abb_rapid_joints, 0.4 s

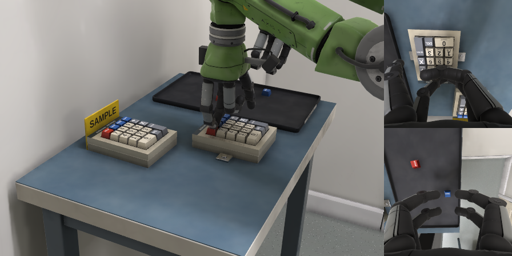R joints 3 -26 47 85 139 120 -134, 441 -215 63, 15 0 -99, -1 -100 0, 24, tips 18 -20 131, 18 20 131, -18 20 130, -18 -20 131. L joints -21 -9 33 83 129 137 59, 428 64 53, -2 0 -100, 0 100 0, 44, tips 18 -30 103, 18 -89 139, -18 -6 146, -18 6 146. Torso joints 822. Base. Camera 126 842 452, 38 -81 -44, -90 -44 2
T_ROB_R: MoveAbsJ [3.1,-25.8,46.7,85.1,139.4,120.4,-133.7], vmax, fine, tool0;
T_ROB_R: g_MoveTo 23.9;
T_ROB_R: Set_thumb [18.4,-20.2,130.7];
T_ROB_R: Set_index [18.4,19.7,130.8];
T_ROB_R: Set_middle [-18.4,20.3,130.5];
T_ROB_R: Set_ring [-18.4,-20.4,130.7];
T_ROB_L: MoveAbsJ [-20.6,-9.3,33.0,82.7,128.8,137.0,58.7], vmax, fine, tool0;
T_ROB_L: g_MoveTo 43.8;
T_ROB_L: Set_thumb [18.4,-29.7,103.4];
T_ROB_L: Set_index [18.4,-89.5,138.7];
T_ROB_L: Set_middle [-18.4,-5.8,146.4];
T_ROB_L: Set_ring [-18.4,5.8,146.3];
Set_torso [822.1];
Set_base [0.0,0.0,0.0];

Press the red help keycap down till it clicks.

T_ROB_R: MoveAbsJ [3.1,-25.6,46.7,84.9,139.3,120.6,-133.8], vmax, fine, tool0;
T_ROB_R: g_MoveTo 23.6;
T_ROB_R: Set_thumb [18.4,-20.0,131.0];
T_ROB_R: Set_index [18.4,19.6,131.1];
T_ROB_R: Set_middle [-18.4,20.3,130.4];
T_ROB_R: Set_ring [-18.4,-20.6,131.2];
T_ROB_L: MoveAbsJ [-20.6,-9.4,33.8,82.3,127.6,138.6,57.5], vmax, fine, tool0;
T_ROB_L: g_MoveTo 44.5;
T_ROB_L: Set_thumb [18.4,-29.7,104.2];
T_ROB_L: Set_index [18.4,-89.7,138.5];
T_ROB_L: Set_middle [-18.4,0.2,144.3];
T_ROB_L: Set_ring [-18.4,-1.0,144.3];
Set_torso [821.0];
Set_base [-0.2,0.0,0.0];
